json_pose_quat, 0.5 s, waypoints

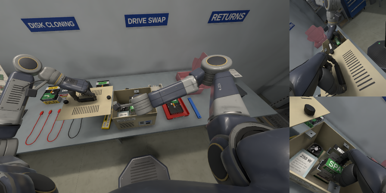R 416 -26 951, 1 -1 -100, 100 -2 1, 19, tips 14 29 124, 23 64 125, 5 63 125, -10 43 56, -22 42 51. L 456 237 1043, 0 0 -100, 3 100 0, 44, tips 15 -7 124, 15 -86 126, 6 -45 63, -10 -43 56, -22 -42 51. Base. Head -10 52. Camera 104 -12 1457, 61 -11 -79, -17 -98 0
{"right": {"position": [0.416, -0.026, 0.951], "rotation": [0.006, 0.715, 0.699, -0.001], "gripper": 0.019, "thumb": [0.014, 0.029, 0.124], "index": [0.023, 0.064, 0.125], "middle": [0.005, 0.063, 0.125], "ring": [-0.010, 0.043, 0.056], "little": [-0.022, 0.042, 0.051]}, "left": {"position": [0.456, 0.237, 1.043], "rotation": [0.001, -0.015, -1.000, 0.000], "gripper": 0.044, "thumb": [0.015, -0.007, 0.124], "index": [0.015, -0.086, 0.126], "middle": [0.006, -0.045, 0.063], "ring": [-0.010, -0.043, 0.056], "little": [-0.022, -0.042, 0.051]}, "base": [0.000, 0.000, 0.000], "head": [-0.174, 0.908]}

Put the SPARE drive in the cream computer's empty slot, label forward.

{"right": {"position": [0.414, -0.027, 0.938], "rotation": [0.003, 0.715, 0.699, -0.008], "gripper": 0.005, "thumb": [0.020, 0.070, 0.104], "index": [0.021, 0.043, 0.117], "middle": [0.005, 0.044, 0.116], "little": [-0.021, 0.041, 0.052]}, "left": {"position": [0.458, 0.236, 1.044], "rotation": [0.002, -0.014, -1.000, 0.000], "gripper": 0.028, "thumb": [0.016, -0.025, 0.123], "index": [0.016, -0.069, 0.125], "ring": [-0.010, -0.044, 0.055], "little": [-0.022, -0.041, 0.051]}}
